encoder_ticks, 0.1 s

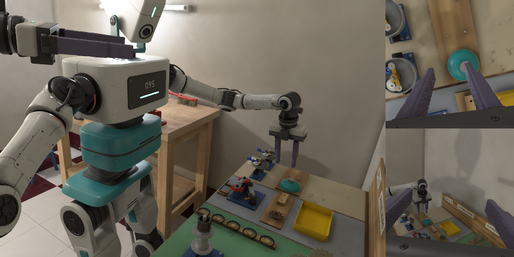R joints 44 55 56 139 -58 95 30, 253 -247 540, 70 71 -7, 71 -70 -5, 128. L joints 63 39 -52 79 -127 104 106, 570 341 109, 11 17 -98, 98 -19 7, 52. Torso joints 395. Base. Camera 613 -674 580, -39 85 -35, 90 44 6
2545,2670,2688,3630,1383,3130,2394,128,2766,2494,1461,2945,606,3230,3253,52,395,0,0,2048

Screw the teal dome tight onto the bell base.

2545,2669,2688,3630,1383,3130,2395,128,2785,2444,1477,2826,612,3217,3290,54,395,0,0,2048
